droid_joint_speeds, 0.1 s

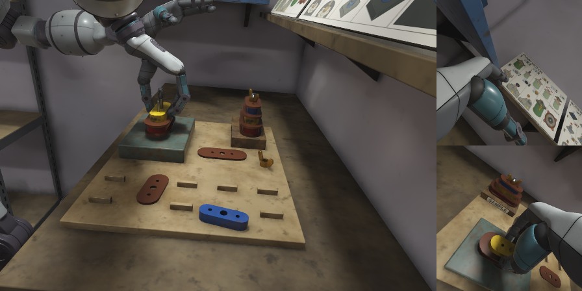R joints 97 9 -113 115 41 -85 116, 498 168 110, -5 0 -100, 100 1 -5, 33, tips 21 28 153, 30 81 155, 6 82 155. L joints -18 39 16 125 64 11 54, 534 388 321, 73 -68 8, -62 -71 -34, 119, tips 21 13 152, 30 -130 154, 6 -130 154. Torso joints 541. Camera 651 -528 350, -1 90 -43, 100 5 7

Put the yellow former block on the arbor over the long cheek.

[0.01, 0.00, 0.01, 0.01, 0.01, -0.01, 0.00, 0.70, 0.000, 0.000, 0.000, 0.000, 0.000, 0.000, 0.000, 0.000, 0.000, 0.00, 0.00, 0.00, 0.00, 0.00, 0.00, 0.00, 0.00, 0.000, 0.000, 0.000, 0.000, 0.000, 0.000, 0.000, 0.000, 0.000, 0.000]
